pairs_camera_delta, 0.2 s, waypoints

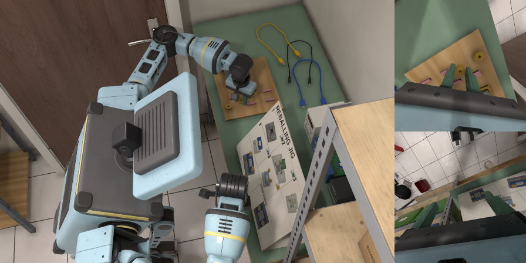R 113 253 1324, 9 52 85, -2 -85 53, 110. L 177 -126 1782, 8 53 84, -84 -42 34, 24. Base. Camera 2363, -9 -52 -85

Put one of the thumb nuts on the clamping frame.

R: position x=+0 y=+0 z=+0 | L: position x=-7 y=-46 z=+17 rotation rx=-1.9 ry=-11.8 rz=-19.1 grip=-5 | base forward=+0 left=+0 turn_left=+0.0
